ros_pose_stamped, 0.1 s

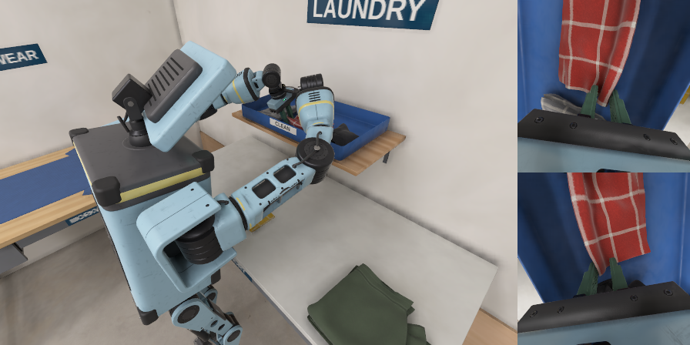R 622 -48 393, 35 13 -93, 93 3 36, 22. L 617 99 391, 35 -10 -93, -94 -2 -35, 22. Base. Camera -105 -626 860, 48 65 -59, 78 -63 -6
right_pose: {position: {x: 0.6218, y: -0.0482, z: 0.3928}, orientation: {x: 0.676, y: 0.712, z: 0.171, w: 0.085}}
right_gripper: {position: 0.0221}
left_pose: {position: {x: 0.6171, y: 0.0995, z: 0.3914}, orientation: {x: -0.696, y: 0.694, z: -0.162, w: 0.090}}
left_gripper: {position: 0.0221}
base: {forward: 0.0000, left: 0.0000, turn_left: 0.000}

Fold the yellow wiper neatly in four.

right_pose: {position: {x: 0.6147, y: -0.0487, z: 0.3958}, orientation: {x: 0.676, y: 0.712, z: 0.171, w: 0.085}}
left_pose: {position: {x: 0.6107, y: 0.0997, z: 0.3944}, orientation: {x: -0.696, y: 0.694, z: -0.162, w: 0.089}}
